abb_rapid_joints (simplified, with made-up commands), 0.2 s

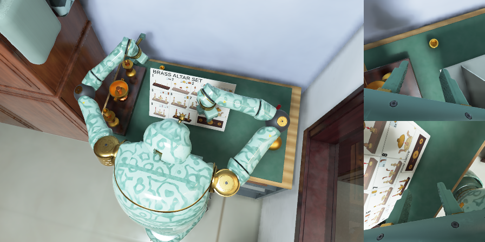R joints 117 32 -78 122 -115 125 98, 400 -101 266, 0 -1 -100, -76 -65 0, 47. L joints 94 47 -67 85 -132 100 -25, 652 282 186, 31 -18 -94, -48 -88 1, 58. Torso joints 202. Base. Camera -72 -143 1444, 33 11 -94, 26 -96 -2
T_ROB_R: MoveAbsJ [117.3,32.0,-78.1,121.7,-114.9,124.6,98.4], v10, fine, tool0;
T_ROB_R: g_MoveTo 47.2;
T_ROB_L: MoveAbsJ [93.6,47.5,-66.7,84.6,-131.7,100.4,-25.1], v10, fine, tool0;
T_ROB_L: g_MoveTo 57.6;
Set_torso [202.3];
Set_base [0.0,0.0,0.0];

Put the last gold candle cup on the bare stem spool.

T_ROB_R: MoveAbsJ [117.3,32.1,-78.1,121.6,-114.8,124.6,98.3], v10, fine, tool0;
T_ROB_L: MoveAbsJ [91.9,40.6,-68.6,74.6,-130.6,96.0,-33.1], v300, fine, tool0;
Set_base [0.0,-0.2,0.0];
